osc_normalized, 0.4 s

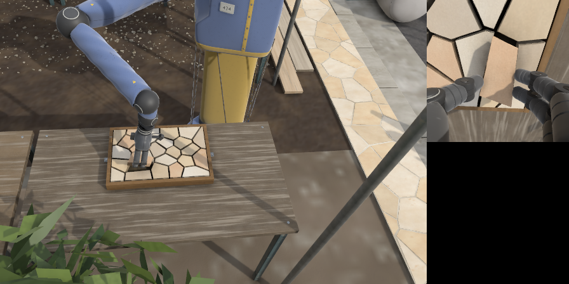R 741 -342 102, 8 -20 -98, 97 26 2, 45, tips 0 -33 176, 15 34 177, -15 34 178. Base. Camera 1590 -15 1369, -62 -1 -79, -12 99 9

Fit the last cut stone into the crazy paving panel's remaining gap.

[0.021, -0.002, 0.001, 0.000, 0.000, 0.000, 0.61, 0.000, 0.000, 0.000, 0.000, 0.000, 0.000, 0.000, 0.000, 0.000, 0.000, 0.000, 0.000]
